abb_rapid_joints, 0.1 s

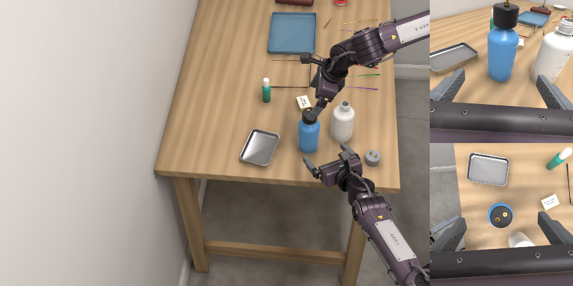R joints -15 136 23 99 -68 26 136, 532 -395 220, 35 -13 -93, -18 -98 7, 110. L joints 90 4 -107 87 -2 -11 -85, 502 -299 88, 31 -90 -31, -94 -33 0, 110. Torso joints 565. Camera 732 727 1450, 5 -63 -78, -100 2 -8
T_ROB_R: MoveAbsJ [-14.8,135.8,23.4,98.7,-67.7,26.1,136.1], vmax, fine, tool0;
T_ROB_R: g_MoveTo 110.0;
T_ROB_L: MoveAbsJ [90.3,4.2,-106.9,87.2,-1.8,-11.3,-85.3], vmax, fine, tool0;
T_ROB_L: g_MoveTo 110.0;
Set_torso [565.3];

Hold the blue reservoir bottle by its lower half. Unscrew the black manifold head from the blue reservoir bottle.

T_ROB_R: MoveAbsJ [-15.0,135.8,23.4,98.6,-67.7,26.1,136.3], vmax, fine, tool0;
T_ROB_L: MoveAbsJ [90.2,4.1,-107.0,87.1,-1.7,-11.3,-85.3], vmax, fine, tool0;
